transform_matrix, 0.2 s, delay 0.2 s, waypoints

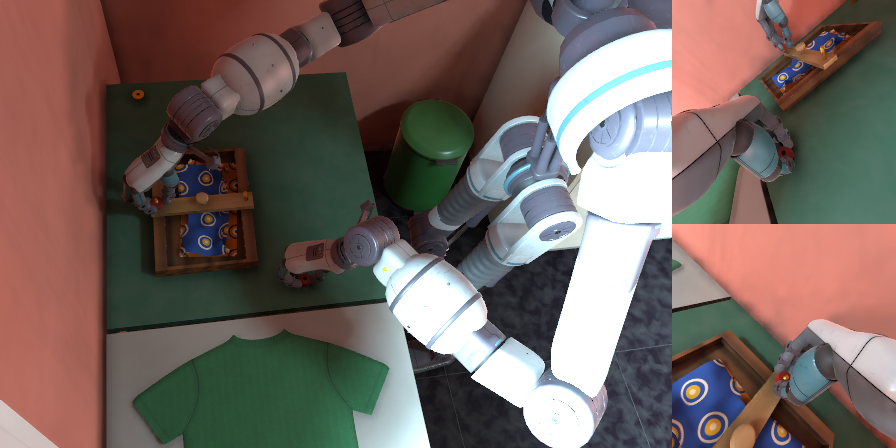R 751 -77 69, 0 1 -100, 96 30 0, 14, tips 22 37 153, 34 70 155, 9 75 154. L 447 118 20, -1 0 -100, -99 17 1, 14, tips 21 -38 153, 34 -72 154, 9 -72 154. Base. Camera 619 727 1349, -17 -48 -86, -98 16 11
right matrix: -0.296 0.955 0.000 0.751 0.955 0.296 0.008 -0.077 0.008 0.003 -1.000 0.069; gripper: 0.014; thumb: 0.022 0.037 0.153; index: 0.034 0.070 0.155; middle: 0.009 0.075 0.154
left matrix: -0.172 -0.985 -0.008 0.447 -0.985 0.172 0.002 0.118 0.000 0.008 -1.000 0.020; gripper: 0.014; thumb: 0.021 -0.038 0.153; index: 0.034 -0.072 0.154; middle: 0.009 -0.072 0.154
base: 0.000 0.000 0.000

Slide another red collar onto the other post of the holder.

right matrix: -0.296 0.955 0.000 0.752 0.955 0.296 0.009 -0.076 0.008 0.003 -1.000 0.064; gripper: 0.013; thumb: 0.022 0.036 0.153; index: 0.034 0.071 0.155; middle: 0.009 0.076 0.154
left matrix: -0.158 -0.987 -0.006 0.448 -0.987 0.158 0.002 0.119 -0.001 0.006 -1.000 0.018; gripper: 0.000; thumb: 0.023 -0.058 0.147; index: 0.032 -0.062 0.152; middle: 0.008 -0.064 0.150
